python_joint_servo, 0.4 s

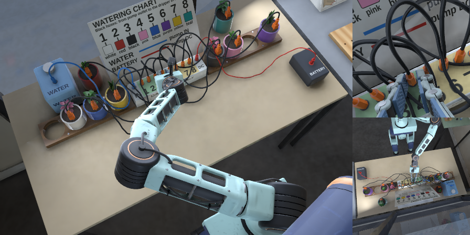R joints -53 76 -59 109 -37 -32 -83, 674 15 93, 70 -15 -70, -20 -98 0, 20. Torso joints 436. Base. Camera 47 269 1200, 36 -18 -92, -45 -89 -1
arm.servo_j([-0.917, 1.327, -1.029, 1.900, -0.642, -0.560, -1.457])
arm.gripper.move(0.020)
torso.move(0.436)
base.move(0.000, 0.000, 0.000)

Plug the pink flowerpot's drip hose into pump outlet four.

arm.servo_j([-0.962, 1.285, -1.048, 1.970, -0.648, -0.570, -1.468])
